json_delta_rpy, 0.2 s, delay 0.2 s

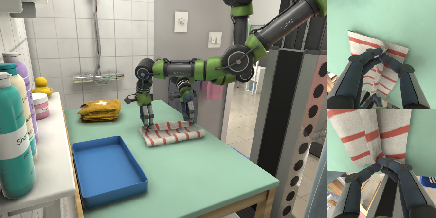R 364 -117 838, 0 37 -93, -17 -91 -37, 0, tips 0 -10 144, 12 1 145, -12 3 145. L 567 -132 839, 0 37 -93, 0 -93 -37, 0, tips 0 5 145, 12 -6 146, -12 -6 146. Base. Camera 890 697 1238, -41 -85 -34, -91 42 3

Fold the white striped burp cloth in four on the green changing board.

{"right": {"position": {"x": 0.3, "y": 11.7, "z": 6.9}, "rotation": {"roll": -0.5, "pitch": -0.3, "yaw": 0.1}}, "left": {"position": {"x": 0.0, "y": 11.8, "z": 6.2}, "rotation": {"roll": -0.4, "pitch": 0.0, "yaw": 0.0}}}
